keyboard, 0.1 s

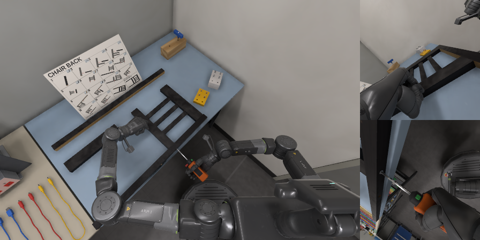R 107 921 129, -78 1 -63, -6 99 9, 0, tips 18 42 119, 24 57 122, 5 45 120, -12 49 119, -27 63 109. L -127 897 363, 30 93 22, -63 37 -68, 0, tips 21 -44 80, 17 -51 125, 6 -43 75, -10 -40 66, -23 -39 60. Base. Camera 930, 6 90 43, 100 -7 0

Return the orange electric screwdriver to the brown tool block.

-
